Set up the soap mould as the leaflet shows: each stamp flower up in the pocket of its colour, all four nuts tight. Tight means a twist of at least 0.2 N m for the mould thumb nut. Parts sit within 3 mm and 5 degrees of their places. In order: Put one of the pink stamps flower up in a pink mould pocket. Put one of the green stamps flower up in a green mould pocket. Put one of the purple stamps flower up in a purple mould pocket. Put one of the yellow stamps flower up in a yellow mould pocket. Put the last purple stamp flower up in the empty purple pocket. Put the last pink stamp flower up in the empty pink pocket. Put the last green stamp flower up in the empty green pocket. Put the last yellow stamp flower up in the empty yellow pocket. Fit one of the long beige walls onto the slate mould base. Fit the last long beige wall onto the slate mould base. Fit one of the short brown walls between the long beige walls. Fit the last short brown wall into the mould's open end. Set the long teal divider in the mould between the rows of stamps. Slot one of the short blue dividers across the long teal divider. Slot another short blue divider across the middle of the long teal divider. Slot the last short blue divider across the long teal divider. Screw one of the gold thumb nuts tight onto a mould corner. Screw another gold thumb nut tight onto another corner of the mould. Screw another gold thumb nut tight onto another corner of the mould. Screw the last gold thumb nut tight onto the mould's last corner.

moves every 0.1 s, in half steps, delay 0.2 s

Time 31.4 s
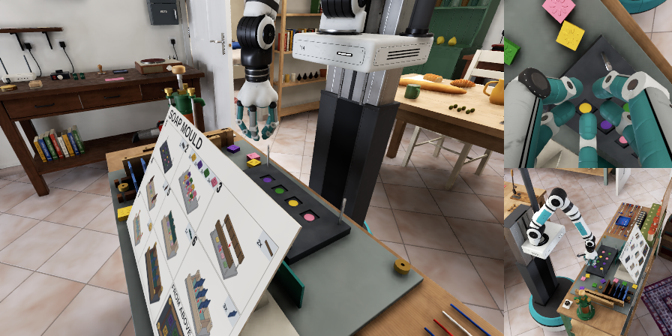C531 R505575418503600506534504406025t500479646i520494646m512516646r488516646l480494646e534421448

R499488512500504500500t500482502i518494502m511516502r489515502l482494502
R498496525500508500500t500477502i525492503m516522502r484521503l476492503
R497506537498512501500r487518502l480494502
R494518544498514501500i512496500
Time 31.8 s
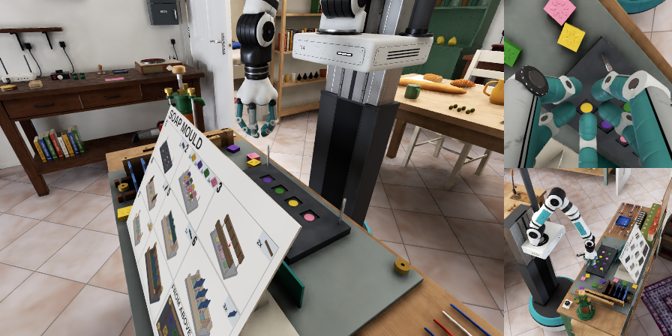C531 R505574421504600506531504405049t500465647i530490646m518525646r482525646l470490646e534420449

R492528552500516500500
R492536561500518500500t500499500
R491542563498518501500
R493546558499518503500
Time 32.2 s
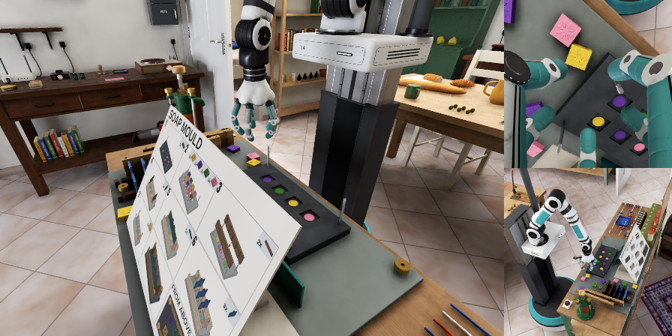C531 R503579430504600505521504402071t500456647i541487647m526535647r474535647l459487647e528422452

R495546548501516502500
R498542534500512500500
R497536523500508500500
R499528513
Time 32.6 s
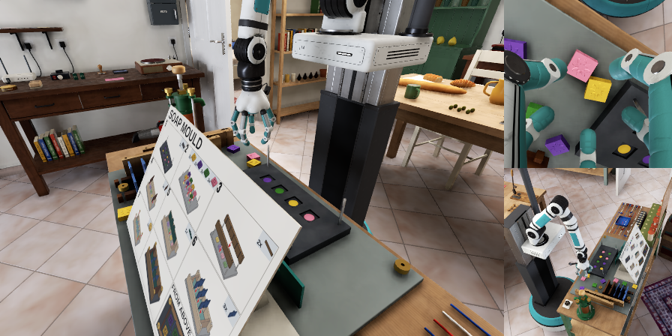C531 R502589441504600504509503400072t500456647i542486646m526536647r474536647l458487647e519428453

R499518507
R499508503
hold
hold
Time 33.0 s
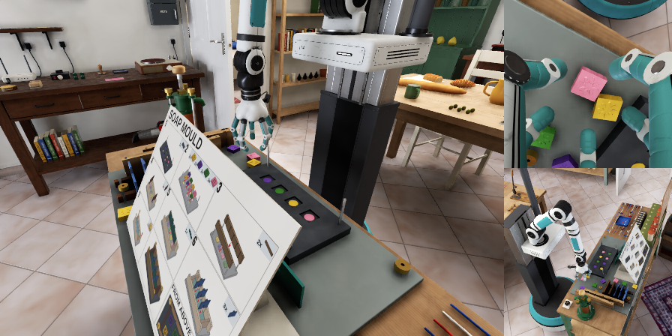C531 R501595443504600504506503400072t500456647i542486646m526536647r474536647l458487647e515432452

R501512502t500501500m500499500r501499500l502500500
R501528502t500505500i496501500m497497500r503496500l505501500
R501538502t500508500i493502500m495494500r505493500l508503500
R501538502t500510500i490503500m494492500r506491500l510503500
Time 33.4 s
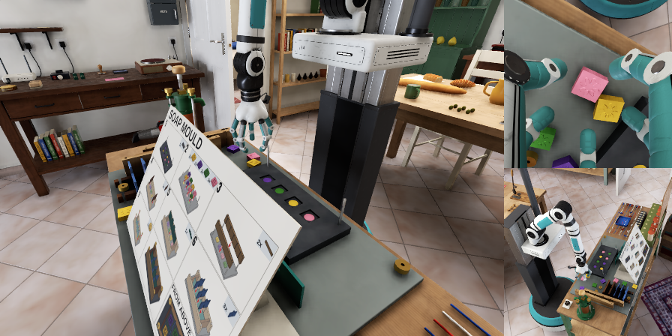C531 R501597443504600504506503400071t500457647i542486646m526535647r474535647l459487647e513435450

R503530501t500511500i489504500m493490500r507491500l511504500
R501518502t500511500i489504500m493490500r507490500l512504500
R501508502t500512500i489504500m493490500r507490500l512504500
Rt500506500i489504500m494491500r505493500l506502500
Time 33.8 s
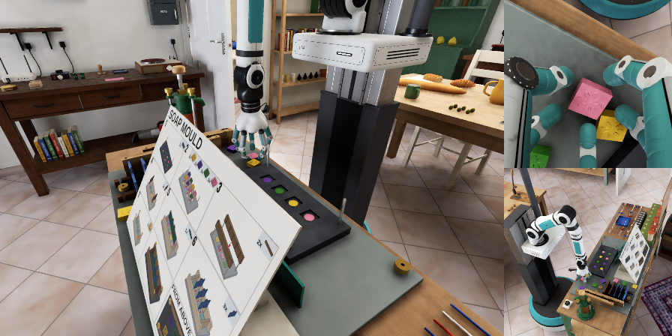C531 R501605443504600504507503400045t500470647i530490647m518525647r482525647l471491647e510441448

Rt500506500i495502500m500499500r504495500l502501499
Rt500502499i499500499m498498498r502498499l504502498
Rt500506497i495502497m495493496r505494496l510504496
Rt500509495i489503494m491488493r508489493l514505494
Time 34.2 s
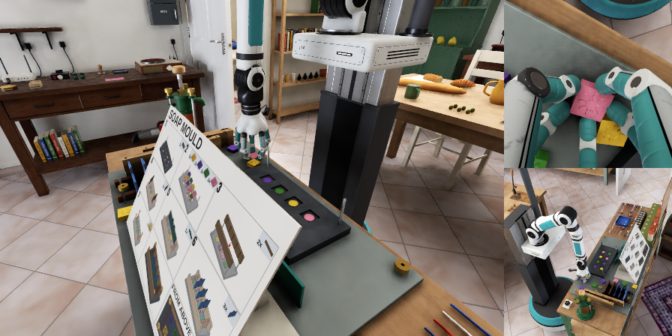C531 R501605443504600504506503400035t500476647i524492647m516522647r486520648l476492647e510441448

Rt500508496m491489494r507490494l512504495
Rt500507497l510504495
Rl507506496
hold
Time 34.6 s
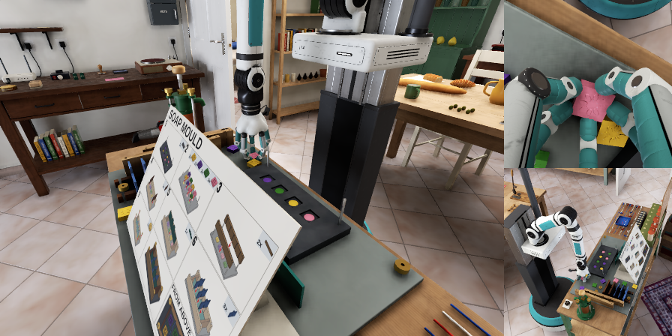C531 R501605443504600504506503400033t500478646i523493646m516521647r486519647l479491647e509441448

Ri490504495m491489494
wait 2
R501484502
R501468502i490504496l507507496
R502448504
R501432502
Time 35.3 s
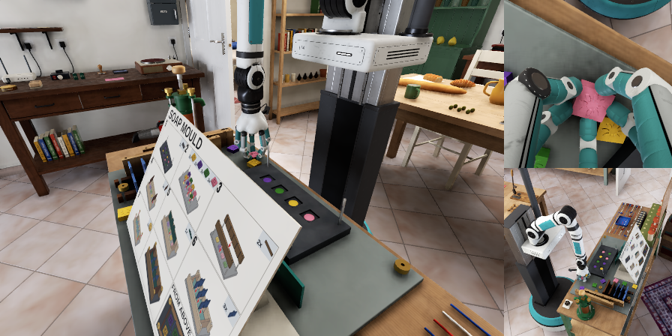C531 R501602443504600504506503400033t500478646i523493646m516521647r486519647l479491647e511438449

R502414490
R505408476500502500500t500508497i489504495m491487494r508489494l508508496
R509418452500504500500t500509496i488505494m490486493r509488493l509509495
R511436427500504500500i486505492m489485491r509487492l511509494
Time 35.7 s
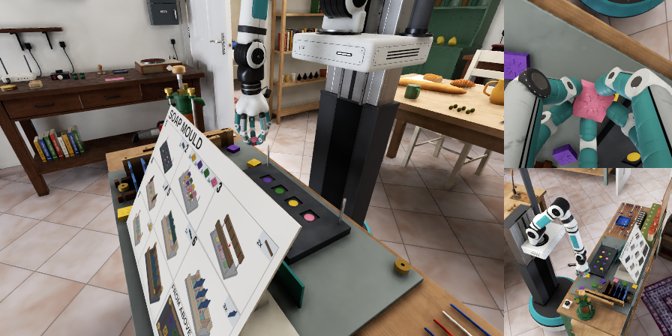C531 R502582439504600503505503400032t500478646i523493647m516521647r486519647l479492647e523424454

R515456401499504498500i486506493m489486492
R519476382499506498500l510509494
R522494372499508498500
R521506370499506498500
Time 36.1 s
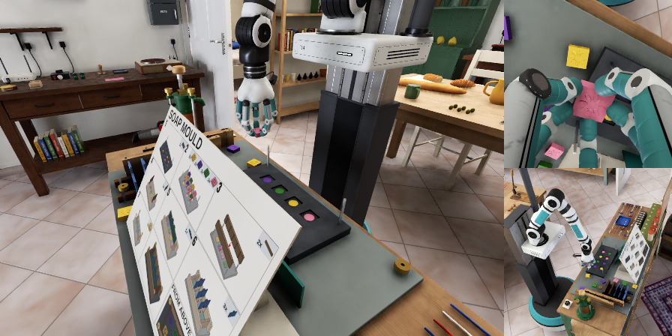C531 R505574419504600504502503400032t500478646i523493646m516521647r486519647l479492647e534420449

R519516371497506499500
R520526375497508499500
R521536381497506499500
R517546392497506499500
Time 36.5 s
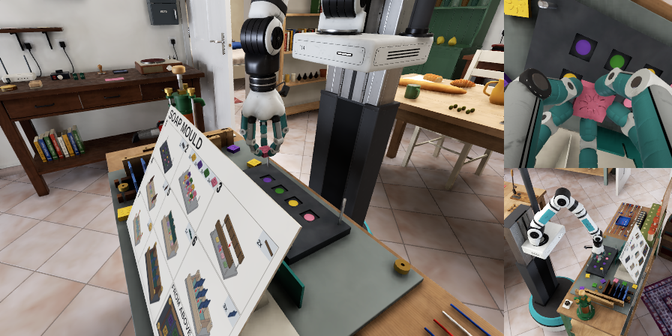C531 R509578391504600504497504400032t500478646i523493646m516521647r486519647l479492647e537429434

R512554420
R507558451m490485492r510487492l509510495
R504552479498502501500
R500542496
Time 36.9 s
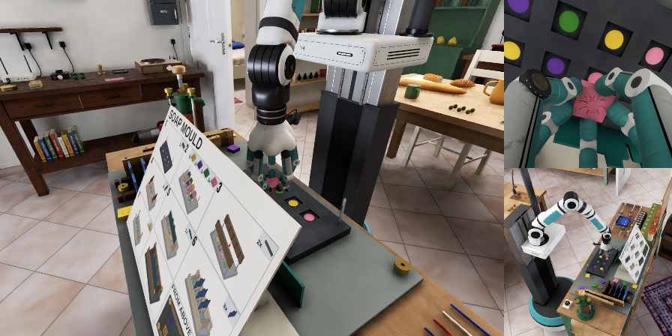C531 R512589372505600503494504400032t500478646i523493646m516521647r487519647l479492647e537442421

R501522502
hold
hold
R499508503498502501500
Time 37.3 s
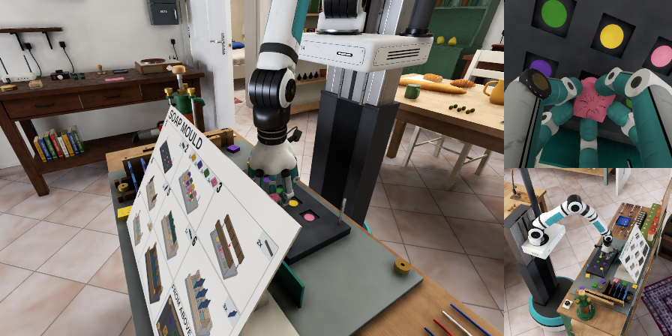C531 R512595371505600503493503400032t500478646i523493646m516521647r487520647l479493647e536447419

R499518503500504500500
R501522502500504500500
R501520502
R502514504
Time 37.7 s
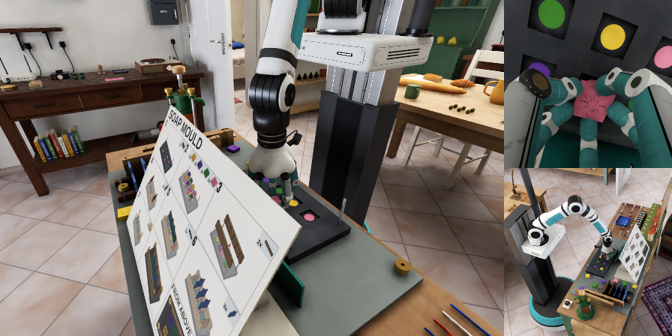C531 R512599371505600503491503400032t500478646i523493646m516521647r487520647l479493647e535449418

R502506504
R501504502
Rt501508496i487507492m488485491r509486492l508510495
R499500503
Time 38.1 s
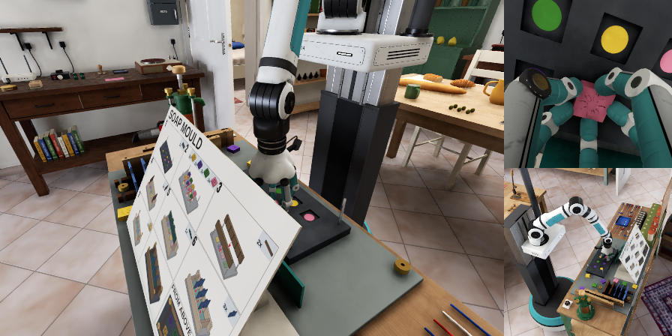C531 R512601371505600503491503400032t500478646i523493646m517521647r487520647l479493647e534451417

hold
hold
Rt501504498i493504497m494492496r504493497l504505498
Rt500499500i500500501m500499500r500499500l501500500
Ri501500500m500501500r500501500l499500500
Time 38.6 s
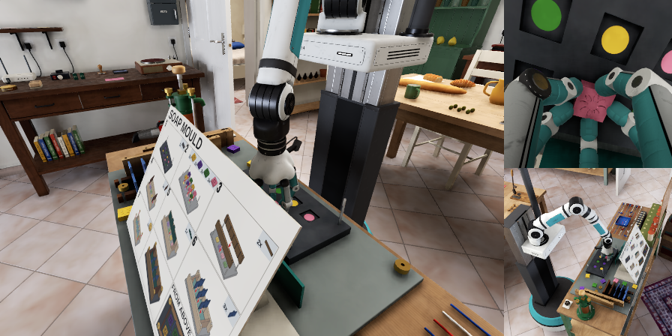C531 R512601371505600502491503400032t500478646i523493646m517521647r487520647l479493647e534451417

Rm500501500r499501500
Rt500499500i500500499r499501500l498501500
Ri501500500m500501500r499501500
Rt500495500i504499500m502504500r496504500l494499500
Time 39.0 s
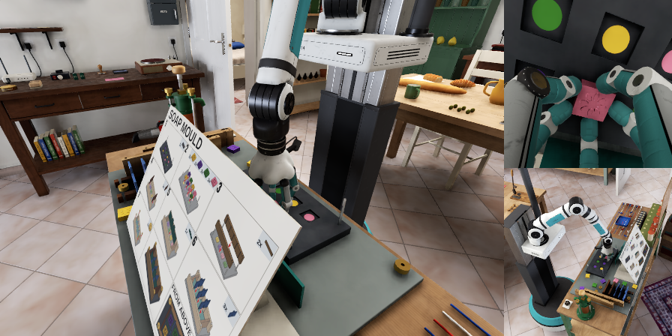C531 R512601371505600502491503400036t500476647i525492647m518522648r486521647l478492647e534451417

Rt500493500i507498500m503506499r495506500l491498500
Ri505498500r494506500l490498500
Ri502499500m501503499r495505500l492498499
Ri499500500m499499500r496504500
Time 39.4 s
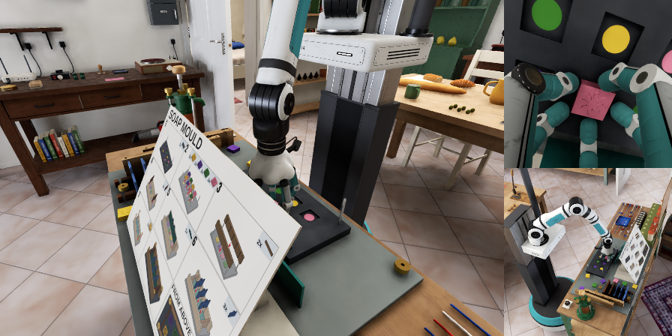C531 R512601371505600502491503400047t500470647i530490647m520527647r483525646l471491647e534451417

Rm498498500l498500500
Rl502501501
Rm499498500r499501501l503501501
R501496502m499499500r500500501l504501500
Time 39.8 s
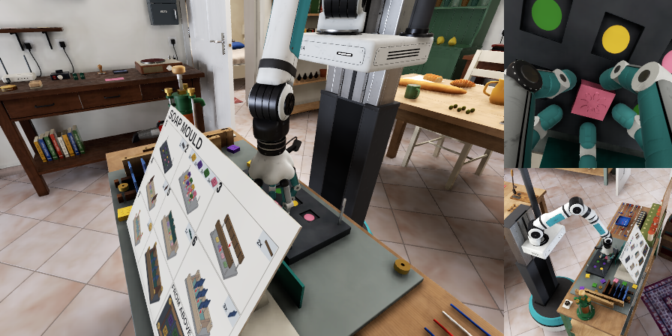C531 R512601371505600502491503400049t500469647i529490647m519526647r480528646l468490647e534451417

Rr502498501
Rr502497500
Rr502497500
hold
hold
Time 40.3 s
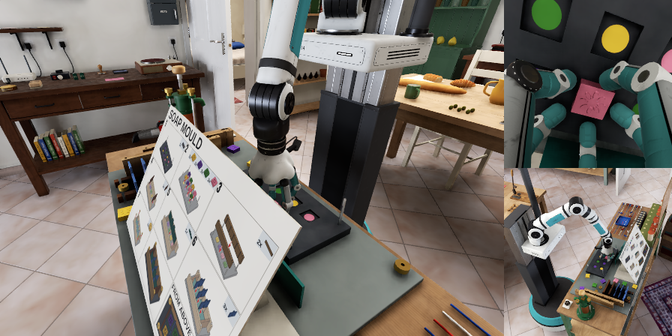C531 R512601371505600502491503400047t500469647i529490647m518525647r481526647l471491646e534451417

R501480502t500497500i503499500m502503500r498503500l496499500
R502458504t500493500i507498500m504506500r496506500l493498500
R498434510t500491500i509497500m506508500r495508500l491497500
R492416517t500493500r496506500
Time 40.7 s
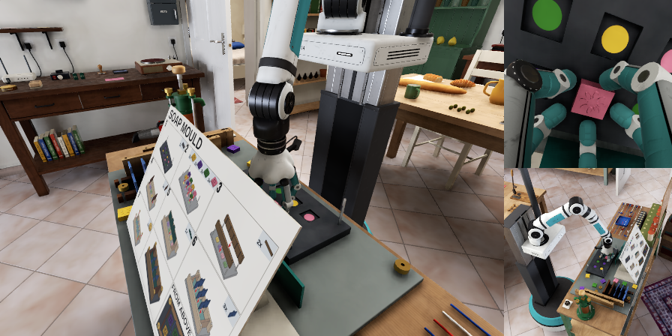C531 R512598371505600502491503400049t500467647i530490647m519526647r481526647l469490646e535448418

R482412532
R469420553500502500500l498499500
R456440577501502502500
R442460596499502503500
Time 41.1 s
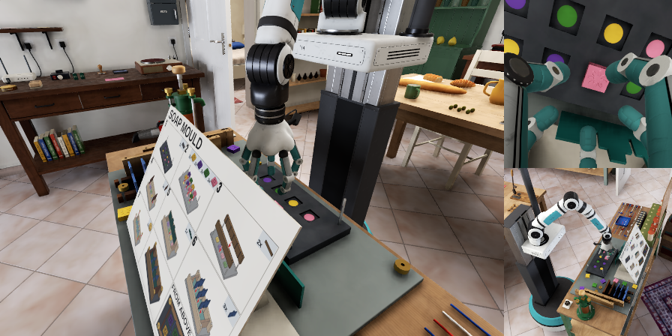C531 R508579378504600502490502401066t500459647i538488647m524533647r476533647l462488646e537434429

R435480610
R432498616499502503500
R432512616
R433522615500502504500
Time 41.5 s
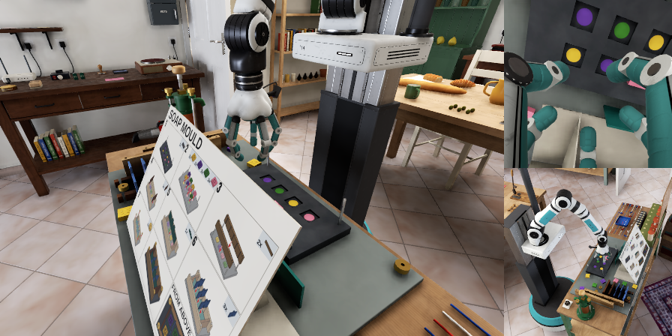C531 R496574397503600501489501401066t500459647i539487647m524533647r476533647l461487646e530426442

R434536613
R438548607
R449558586499502503500
R462562563500502504500
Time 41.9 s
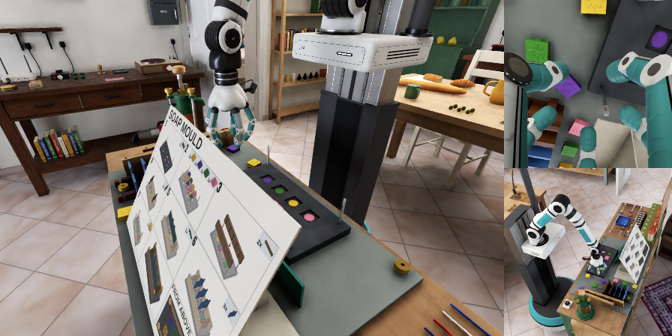C531 R482580422502600500488500401066t500459647i539487647m524533647r476533647l461487646e519429452

R480554538
R492542517
R498522505
hold
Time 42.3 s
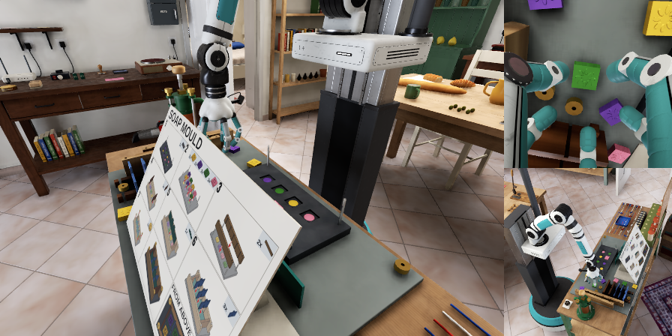C531 R474592434500600500487500401066t500459647i539487647m524533647r476533647l461487646e510437453

R501498502
hold
R501502502t500502500i498501500m499498500r501498500l501500500
R501514502t500506500i495502500m497495500r503495500l505501500
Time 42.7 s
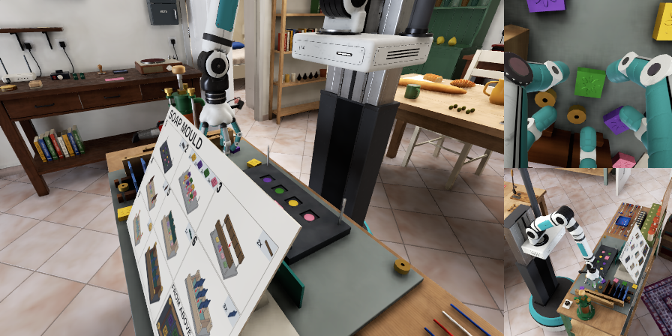C531 R474594434500600500487500401066t500459647i539487647m524533647r476533647l461487646e509438453

R500526500t500509500i492503500m495493500r505493500l508503500
R501536502t500511500i490503500m493491500r507491500l510504500
R501538502t500511500i489503500m493491500r507490500l511504500
R501532502t500511500i488504500m493490500r507490500l511504500
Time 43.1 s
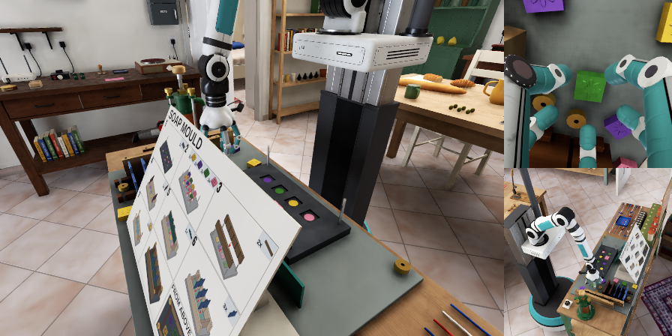C531 R474600434500600500487500401051t500468647i532490647m520527647r480527647l468490647e507442452

R501520502t500505500i493502500m496495500r504495500l510503500
R501508502t500503500i495502500m496495500l505501500
Rt500503499i498501499m498497499r502497499l501500499
Rt500506497i493502497m495493496r505492496l505501497
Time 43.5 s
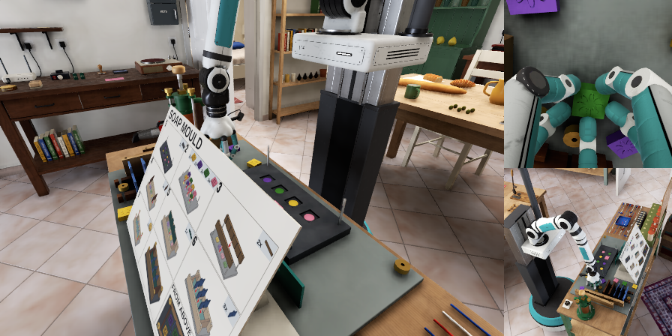C531 R474604434500600500487500401035t500475647i522493647m515521648r485521648l478493647e505446450

Rt500508497i492503496m494492495r506491495l507502496
Rl506502497
Rt500507497i495502497l503502498
Rl502502499
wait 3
Ri497502499r506492496
hold
hold
Rm494492496l501503500
R501498502
hold
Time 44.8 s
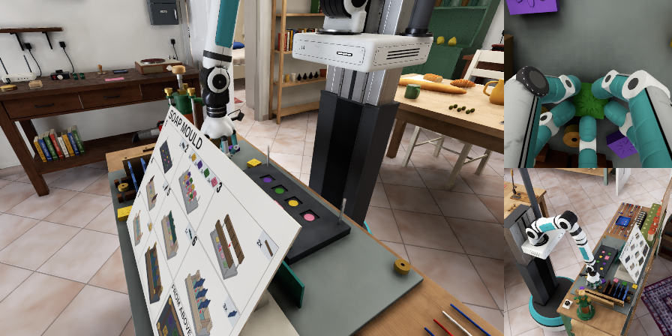C531 R474604434500600500487500401033t500476647i519493645m515520647r486520647l480493645e505446450

hold
Rt500504499i494503497r505494497l506502497
R501498502t500504498i493504496m494493496r506493496l507502496
Rt500505497i492504495m493492495r507492495l508502495
Rt500506497i491504495r507491494l509503495
Rt500507497i489505494m492490494r508490494l510504495
hold
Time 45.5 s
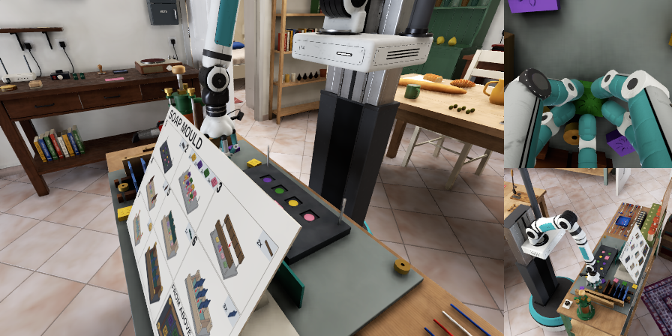C531 R474604433500600500487500401027t500480645i519492645m513517646r487517646l481492645e505445451

R501500502t500506497i491504494m493491494r507491494l508504495
R502506504t500500499i498502498m497497497r503497497l501502498
R502508504t500492501i507499501m503505500r497504500l493499501
Rt500489502i511498502m505508501r495508501l490498502
Rt500488503i512498502m505509502r494509502l489498503
Rt500487504i507498501m505507502r495508502
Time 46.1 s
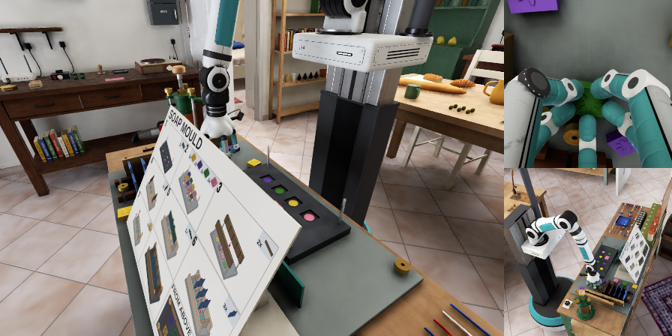C531 R474604433499600500487500401029t500479644i521492645m514518645r486518645l479492645e505445450

Rt500490502m502503500r498503500l497499500
Rt500494501m501500500l499500500
Rm499499500r501499500
Rt500503500
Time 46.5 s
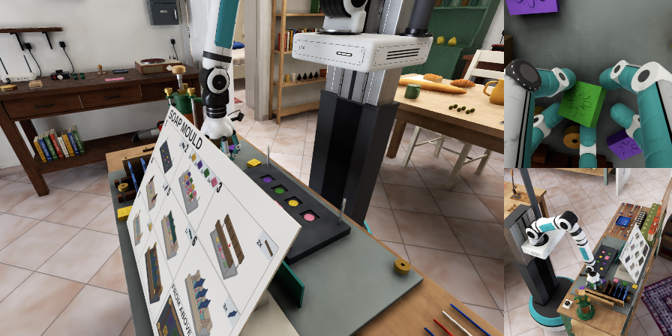C531 R474605434500600500487500401051t500465647i530490647m519526647r481526647l470490647e504446450

R501496502t500505499
R501494502l501500500
hold
Rt500501500
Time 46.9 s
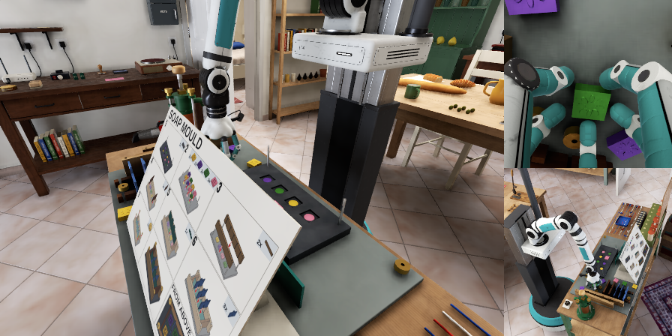C531 R474604434500600500487500401047t500468647i530490647m518525647r482525647l470490647e505446450

hold
hold
R501502502500498500500
R501504502
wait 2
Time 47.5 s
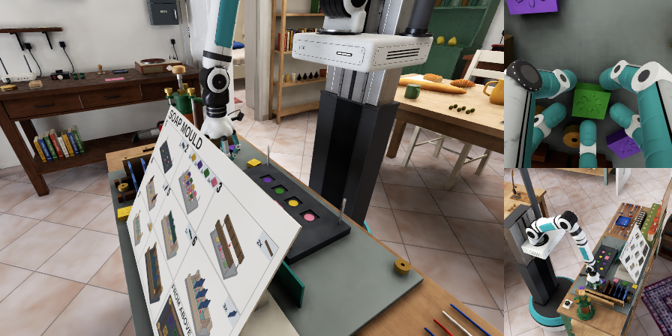C531 R474605434500600500488500401046t500469647i530490647m518525647r482525647l471490647e504446450

hold
Rt500503500i496501500m498497500r502497500l504501500
Rt500507500i493503500m496494500r504494500l507502500
Rt500510500i490503500m497495500r504494500l505502500
Rt500505500i495502500m496495500r504495500l506502500
Rt500499499i495502499m499499499r501499499l505502499
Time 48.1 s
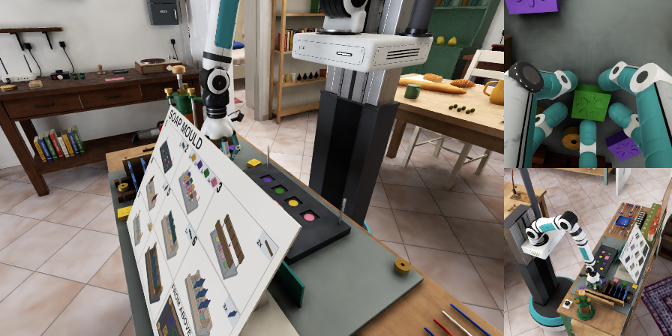C531 R474605434500600500488500401039t500473647i526491647m516522647r484522647l475491647e504446450

Rt500505498i496501498m495494497r504494497l505502498
Rt500509496i491503495m493490494r507490494l509503495
Rt500513495i487504493m490486492r510486492l512504493
hold
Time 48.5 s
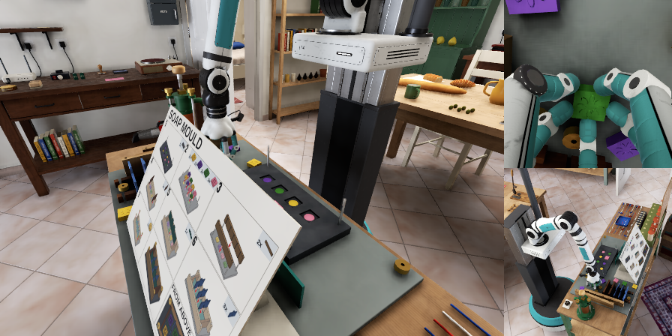C531 R474605434500600500488500401036t500475647i521493646m515521647r485521647l479493646e504446450

Ri489504495
Rt500511495
Rl510504495
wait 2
R501482502
R503462501i490505495
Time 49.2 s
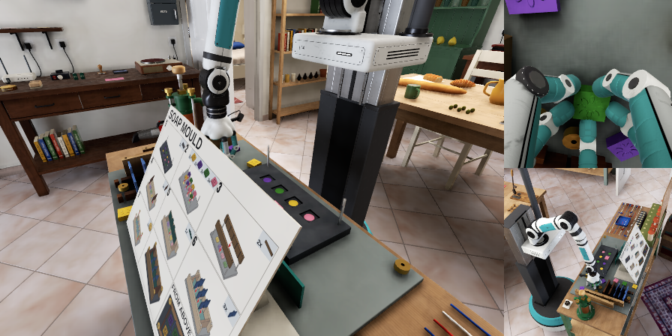C531 R474605434500600500488500401035t500475647i520493646m515521647r485521647l480493646e504446450

R509440496
R517426488
R530424474500502500500
R546434460499506498500
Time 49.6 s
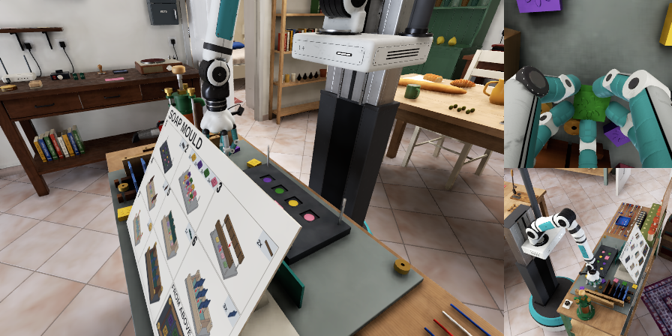C531 R475595433499600500488500401035t500475647i520493646m515521647r485521647l480493646e511437452

R566454442499508498500
R581472426500508500500
R590490418502508499500
R594504416499510498500
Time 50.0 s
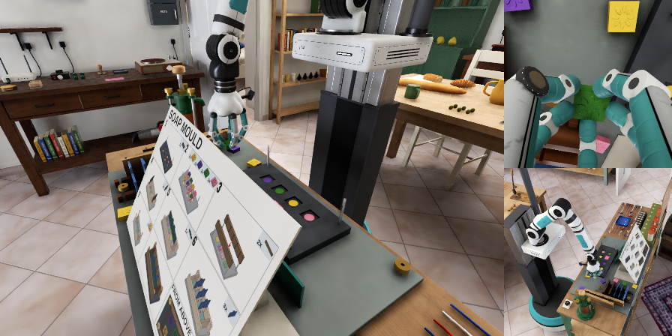C531 R489583420499600500483500402035t500475647i520493646m515521647r485521647l480493646e523428447

R594518416499510498500
R591526420499508498500l509505495
R578534430499508498500
R561538446497508499500
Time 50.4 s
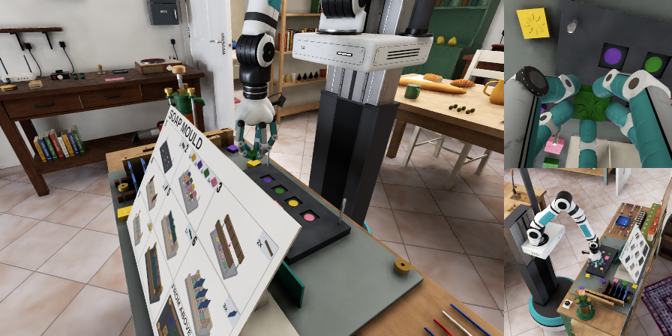C531 R510586401500600501476501403035t500475647i520493646m515521647r485521647l479493646e534430434

R538538468497504499500
R518532486
R505518496
R503504501
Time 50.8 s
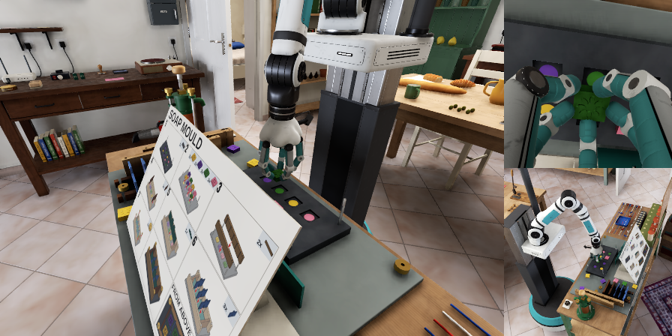C531 R519594392500600501472501404035t500475647i520493646m515521647r485521647l479493646e537437426

Ri491506495
hold
R501500502
R501508502
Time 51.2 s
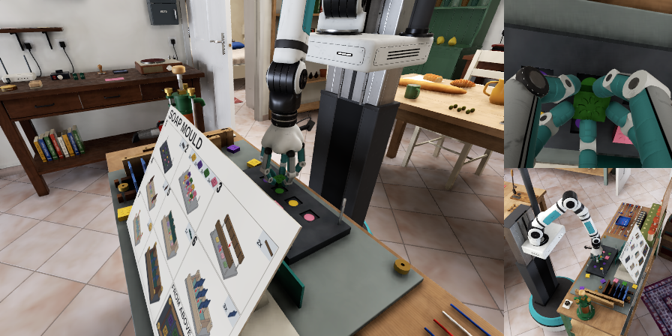C531 R519595392500600500472500404035t500475647i521493646m515521647r485521647l479493646e537437425

R502516504
R502520504
R501518502
R498512501
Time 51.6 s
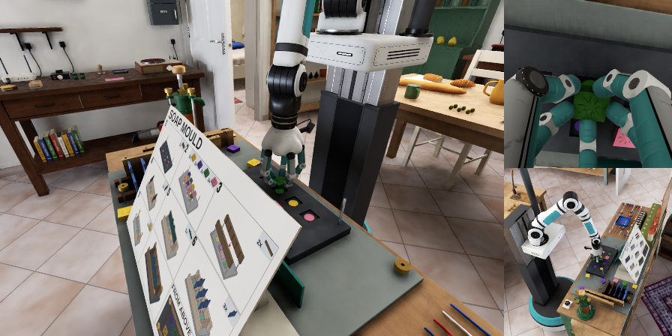C531 R519597392500600500472500404035t500475647i521493646m515521647r485521647l479493646e536440423

R499508503
R502504504
R501502502l508505496
hold
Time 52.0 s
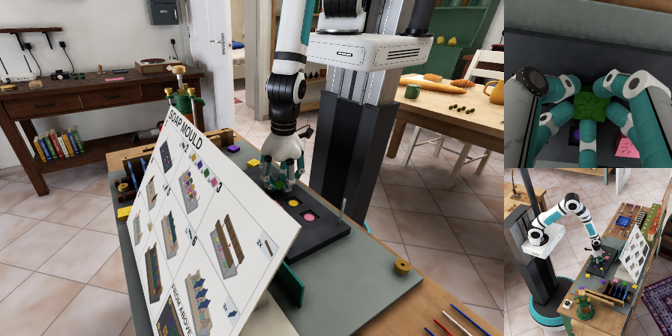C531 R519601392500600500472500404035t500475647i521493646m515521647r485521647l479493646e536442422

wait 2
Rt500506497i495503497m495493496r505493496l504502498
Rt500499500i499500500m500499500r500499500l501500500
Ri501500500m500501500r500501500l499500500
Ri501500500m500501500r500501500
Rt500499500m500501500r500501500l499500500
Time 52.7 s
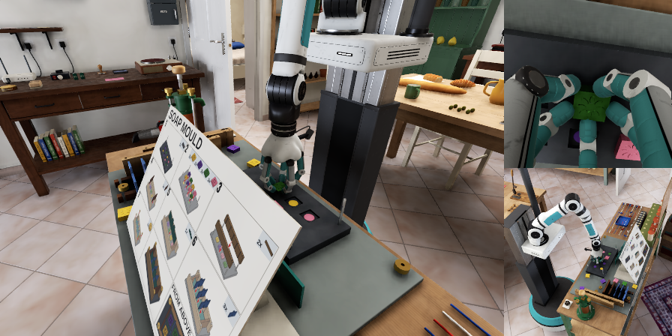C531 R519601392500600500472500404037t500474647i521493646m516521647r484522647l479493646e535442422

Ri501500500m500501500r499501500l499500500
Rt500495499i505499499m503504499r497504499l495499499
Ri508498500r497503499l494498500
Ri507498500m502502499r498502499l494498500
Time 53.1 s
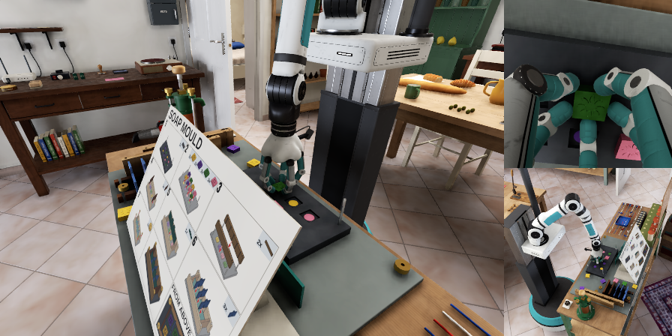C531 R519601392500600500472500404040t500473647i523492646m517523647r483523647l477492646e535442422

Rt500499500i504499501
R502498504
Rm499499500r501499500
hold
